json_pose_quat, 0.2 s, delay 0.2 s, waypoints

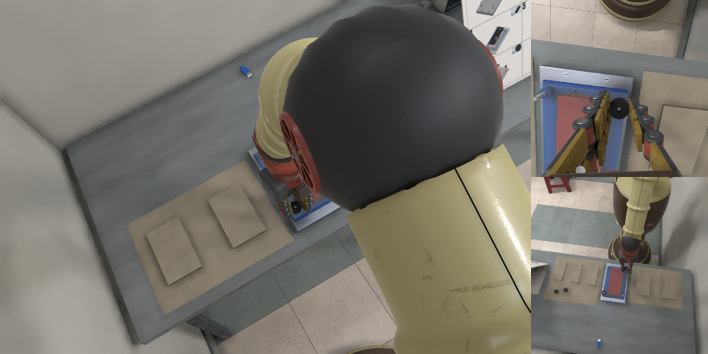R 459 -274 67, -1 0 -100, 30 95 0, 24. Base. Camera 236 -28 900, 33 -29 -90, -82 -55 -13
{"arm": {"position": [0.459, -0.274, 0.067], "rotation": [0.004, -0.152, -0.988, -0.002], "gripper": 0.024}, "base": [0.000, 0.000, 0.000]}

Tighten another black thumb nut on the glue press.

{"arm": {"rotation": [0.005, -0.165, -0.986, -0.002], "gripper": 0.032}, "base": [0.001, 0.000, 0.000]}
